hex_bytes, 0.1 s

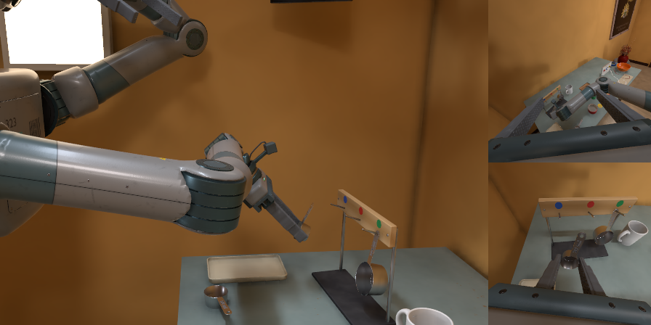R 133 418 1007, 68 73 3, -1 5 -100, 42. L -189 -60 1016, 74 50 -45, -52 0 -85, 128. Camera 1371, 0 24 97, 100 -1 0

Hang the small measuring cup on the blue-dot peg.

8317CF84E823850724C82800800800800800800000
